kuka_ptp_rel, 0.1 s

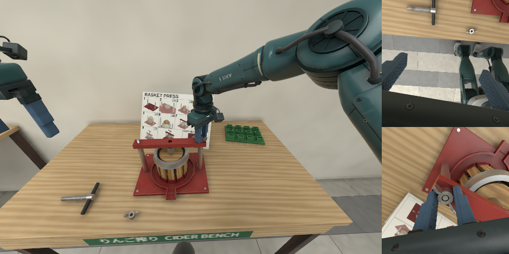R joints 123 -1 -146 68 -31 64 173, 550 -63 208, -1 0 -100, -67 74 1, 25. L joints 128 67 -94 107 -64 115 37, 364 327 391, -1 -1 -100, -15 -99 1, 110. Torso joints 405. Base. Head -2 34. Camera 118 -4 552, 83 -3 -56, -4 -100 0

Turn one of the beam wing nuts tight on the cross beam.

R: GRIP(33.6)
